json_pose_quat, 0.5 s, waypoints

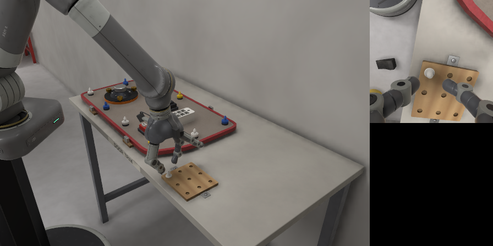R 579 28 928, 5 8 -100, 51 85 10, 34, tips 0 -30 176, 30 123 158, 0 27 178, -30 122 159. Base. Camera 814 -749 1516, -20 85 -48, 98 21 -2
{"arm": {"position": [0.579, 0.028, 0.928], "rotation": [0.013, 0.266, 0.963, 0.047], "gripper": 0.034, "thumb": [0.000, -0.030, 0.176], "index": [0.030, 0.123, 0.158], "middle": [0.000, 0.027, 0.178], "ring": [-0.030, 0.122, 0.159]}, "base": [0.000, 0.000, 0.000]}

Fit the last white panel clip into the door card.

{"arm": {"position": [0.579, 0.028, 0.910], "rotation": [0.014, 0.266, 0.963, 0.047], "gripper": 0.023, "thumb": [0.000, -0.024, 0.176], "index": [0.030, 0.125, 0.157], "middle": [0.000, 0.021, 0.178], "ring": [-0.030, 0.125, 0.157]}}
